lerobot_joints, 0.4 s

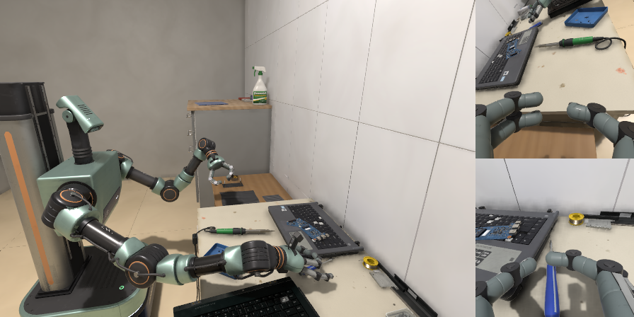R joints 58 27 48 57 -54 48, 827 -428 48, 88 27 -38, 28 -96 -3, 44, tips 0 -30 138, 12 -2 131, -12 62 146. L joints 50 2 95 55 -107 27, 612 71 113, 30 -76 -58, -92 -6 -40, 26, tips 0 22 130, 12 -21 131, -12 -21 130. Torso joints 143. Camera 486 -1007 575, 16 94 -30, 98 -17 -1
{"right_j1.pos": 58.3, "right_j2.pos": 27.1, "right_j3.pos": 47.8, "right_j4.pos": 56.9, "right_j5.pos": -53.7, "right_j6.pos": 48.0, "right_grip.pos": 35, "right_thumb_x.pos": 0.0, "right_thumb_y.pos": -30.4, "right_thumb_z.pos": 138.3, "right_index_x.pos": 11.5, "right_index_y.pos": -1.6, "right_index_z.pos": 131.4, "right_middle_x.pos": -11.5, "right_middle_y.pos": 62.1, "right_middle_z.pos": 145.8, "left_j1.pos": 49.9, "left_j2.pos": 2.0, "left_j3.pos": 95.2, "left_j4.pos": 54.7, "left_j5.pos": -107.4, "left_j6.pos": 27.0, "left_grip.pos": 21, "left_thumb_x.pos": 0.0, "left_thumb_y.pos": 22.2, "left_thumb_z.pos": 129.9, "left_index_x.pos": 11.5, "left_index_y.pos": -21.0, "left_index_z.pos": 130.7, "left_middle_x.pos": -11.5, "left_middle_y.pos": -21.3, "left_middle_z.pos": 130.1, "t1.pos": 142.6}

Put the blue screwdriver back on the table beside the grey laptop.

{"right_j1.pos": 56.6, "right_j2.pos": 22.6, "right_j3.pos": 60.1, "right_j4.pos": 34.5, "right_j5.pos": -56.6, "right_j6.pos": 81.2, "right_grip.pos": 38, "right_thumb_x.pos": 0.0, "right_thumb_y.pos": -30.5, "right_thumb_z.pos": 138.5, "right_index_x.pos": 11.5, "right_index_y.pos": -1.9, "right_index_z.pos": 131.2, "right_middle_x.pos": -11.5, "right_middle_y.pos": 72.8, "right_middle_z.pos": 145.0, "left_j1.pos": 49.9, "left_j2.pos": 2.0, "left_j3.pos": 95.2, "left_j4.pos": 54.7, "left_j5.pos": -107.4, "left_j6.pos": 27.0, "left_grip.pos": 21, "left_thumb_x.pos": 0.0, "left_thumb_y.pos": 21.8, "left_thumb_z.pos": 129.8, "left_index_x.pos": 11.5, "left_index_y.pos": -22.0, "left_index_z.pos": 130.5, "left_middle_x.pos": -11.5, "left_middle_y.pos": -21.2, "left_middle_z.pos": 130.2, "t1.pos": 142.6}
